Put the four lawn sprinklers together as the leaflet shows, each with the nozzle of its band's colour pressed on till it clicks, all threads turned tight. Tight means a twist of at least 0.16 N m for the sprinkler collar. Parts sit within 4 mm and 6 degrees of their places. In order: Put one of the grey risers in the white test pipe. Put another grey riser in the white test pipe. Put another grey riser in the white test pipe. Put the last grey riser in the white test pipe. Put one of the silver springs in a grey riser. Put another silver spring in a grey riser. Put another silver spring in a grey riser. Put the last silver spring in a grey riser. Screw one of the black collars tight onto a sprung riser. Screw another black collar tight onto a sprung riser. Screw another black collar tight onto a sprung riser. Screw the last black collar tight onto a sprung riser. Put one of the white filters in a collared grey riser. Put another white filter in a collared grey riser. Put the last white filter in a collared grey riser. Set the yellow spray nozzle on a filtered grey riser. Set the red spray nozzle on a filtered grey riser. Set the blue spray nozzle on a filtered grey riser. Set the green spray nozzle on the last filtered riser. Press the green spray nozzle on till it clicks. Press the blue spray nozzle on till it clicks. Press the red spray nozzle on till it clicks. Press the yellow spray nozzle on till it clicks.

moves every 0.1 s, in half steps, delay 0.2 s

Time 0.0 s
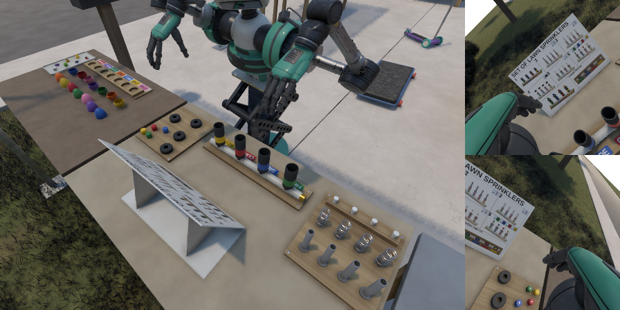C548 R446590443500600500425500434096t515488623i521606624m504606625r487607622l472604602e427566531 L532595388500600500575500567096t515512623i521394624m504394625r487393622l472396602e605604431

hold
B500502500
B498507501
B496513503
B495520505
R507498497 B493527506
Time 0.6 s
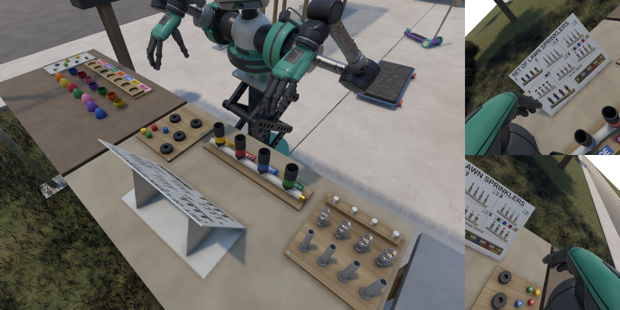C548 R448590441500600500425500434096t515488623i521606624m504606625r487607622l472604602e429566530 L534595386500600500574500567096t515512623i521394624m504394625r487393622l472396602e607604430

B492534507
B490539507
B489543509
B488546509
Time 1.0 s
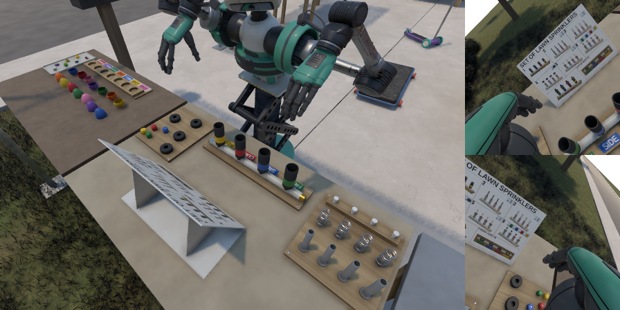C548 R461590432500600500426500432096t515488623i521606624m504606625r487607622l472604602e441566520 L548595379500600500573500568096t515512623i521394624m504394625r487393622l472396602e620604423

B487549510
B487550510
B487551511
B487551511
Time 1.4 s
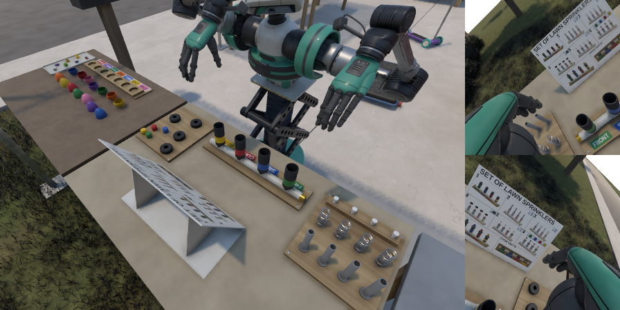C548 R482590418500600500428500430096t515488623i521606624m504606625r487607622l472604602e458566506 L570595368500600500571500570096t515512623i521394624m504394625r487393622l472396602e641604415

B487551511
L501498502 B487549510
B488546509
B489541509
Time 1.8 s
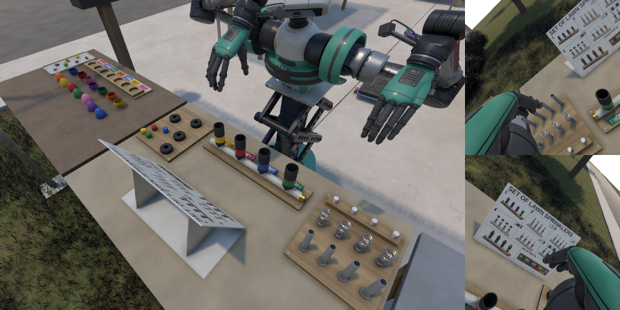C548 R504590405500600501430500428096t515488623i521606624m504606625r487607622l472604602e477566492 L593595357500600500569500572096t515512623i521394624m504394625r487393622l472396602e662604406

B491536508
B492531507
B494526505
B495519504
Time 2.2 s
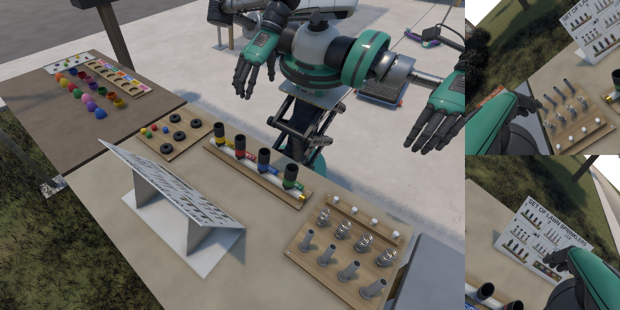C548 R520590395500600501432500427096t515488623i521606624m504606625r487607622l472604602e492566482 L611595349500600500567500574096t515512623i521394624m504394625r487393622l472396602e678604400

B497512502
hold
hold
hold
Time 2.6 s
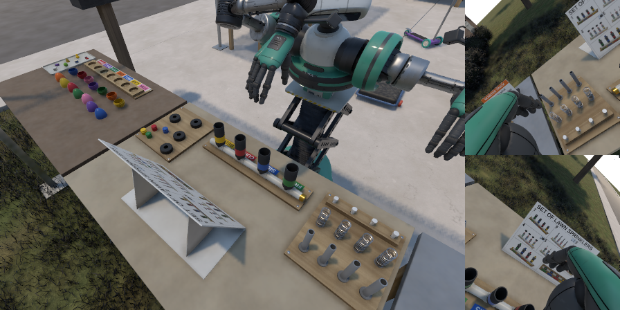C548 R526590392500600501433500426096t515488623i521606624m504606625r487607622l472604602e497566478 L618595347500600501567500574096t515512623i521394624m504394625r487393622l472396602e684604398

hold
hold
hold
hold
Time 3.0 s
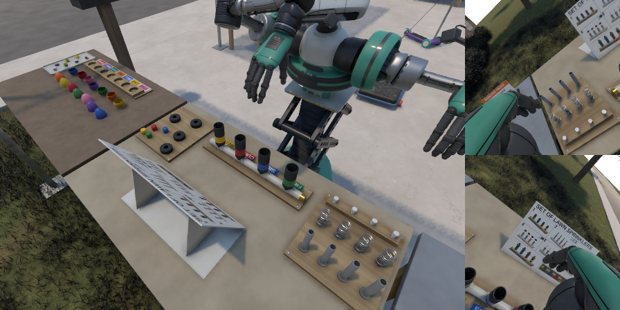C548 R525590392500600500433500426096t515488623i521606624m504606625r487607622l472604602e497566478 L617595347500600500567500574096t515512623i521394624m504394625r487393622l472396602e684604398

hold
E498500
E481496
E452490
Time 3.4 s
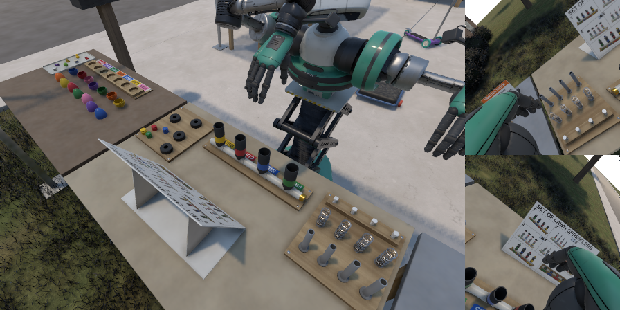C548 R525590392500600500433500426096t515488623i521606624m504606625r487607622l472604602e497566478 L617595347500600500567500574096t515512623i521394624m504394625r487393622l472396602e684604398

E421483
E403480
E407481
E432486
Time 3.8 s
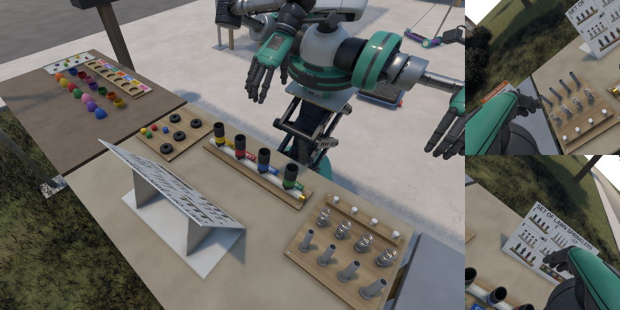C548 R526590392500600501433500426096t515488623i521606624m504606625r487607622l472604602e497566478 L617595347500600500567500574096t515512623i521394624m504394625r487393622l472396602e684604398

hold
hold
hold
hold
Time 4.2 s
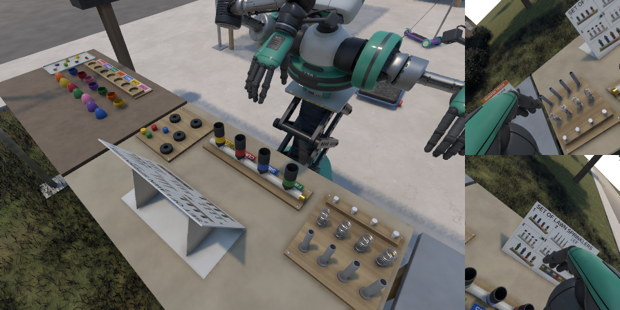C548 R526590392500600501433500426096t515488623i521606624m504606625r487607622l472604602e497566478 L617595347500600500567500574096t515512623i521394624m504394625r487393622l472396602e684604398

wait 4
Li501500500r500513502l500503502
Li502500500m501500500r501546492l502524507
Li502500500m502500500r502561468l506556494
Lm502500500r502550450l507561465
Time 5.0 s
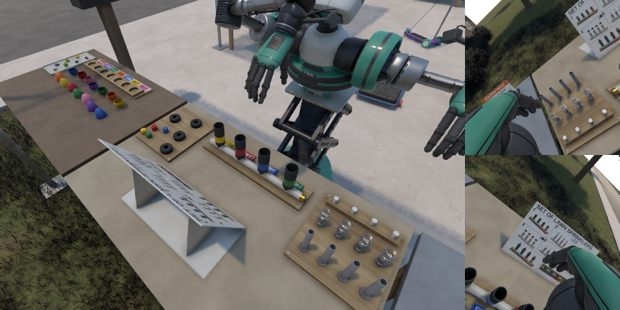C548 R526590392500600501433500426096t515488623i521606624m504606625r487607622l472604602e497566478 L617595347500600500567500574096t515512623i522395624m504394625r488401623l472398603e684604398

Lr501520456l504538454
Lr501504475l501510464
Ll500500488
hold
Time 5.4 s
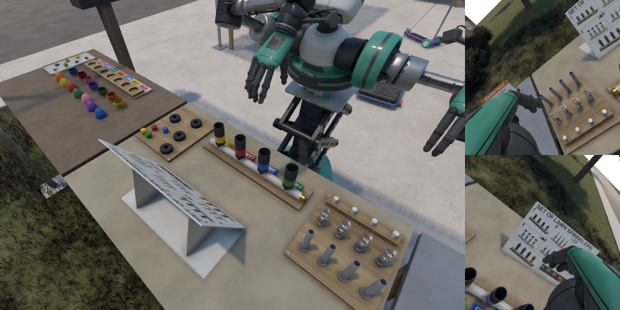C548 R526590392500600501433500426096t515488623i521606624m504606625r487607622l472604602e497566478 L617595347500600500567500574096t515512623i523394624m506394625r489459572l478462569e684604398

Lr500500498l501500498
Ri501500500r500487501l500497502 Ll501500498
Ri502500500m501500500r500460494l502476507
Rm502500500r502439468l506444494 Ll500499499
Ri502500500m502500500r503449451l507439465
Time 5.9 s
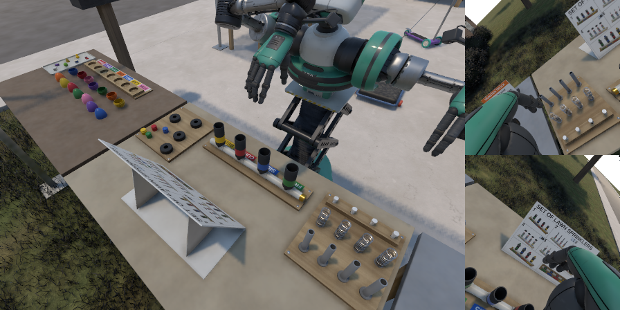C548 R526590392500600501433500426096t515488623i522605624m504606625r487599622l472602603e497566478 L617595347500600500567500574096t515512623i523394624m506394625r490460566l479462561e684604398

Rr502475453l504462454
Rr501495474l501490464
Rl500501488
Rr500500497l501500498
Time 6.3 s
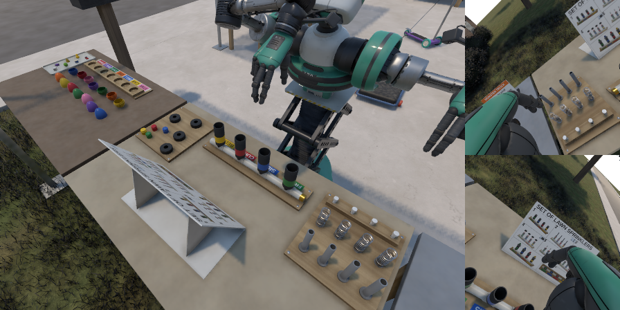C548 R526590392500600500433500426096t515488623i524605624m506606625r490540572l478538569e497566478 L617595347500600500567500574096t515512623i523394624m506394625r490460566l478461560e684604398

Rl501500498
Rl501500498 L501500499
L503504494501498501500
Rl500501499 L505508490503494503500
L506510486504492504500
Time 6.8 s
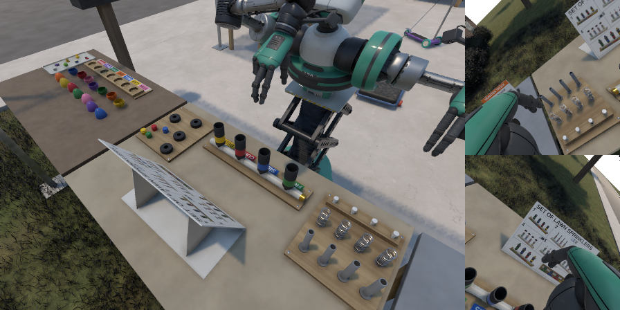C548 R526590392500600500433500426096t515488623i524605624m506606625r490540566l479538561e497566478 L617595347500600500567500575096t515512623i523394624m506394625r490460566l478461560e684604398

L509514483505492506500e499514501
L509518481505492506500e497518500
L508522476507490507500e496522498
L507522475508488509500e497520500
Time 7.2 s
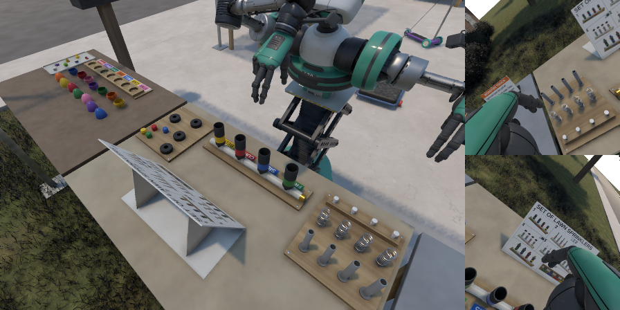C548 R525590392500600500433500426096t515488623i524605624m506606625r490540566l479539560e497567478 L618598344496600504563499578096t515512623i523394624m506394625r490460566l478461560e684607398

L507530472510486510500e496524498
L504534469510486510500e490530495
L498540469511488509500e489530494
L493540469511488509500e485530492
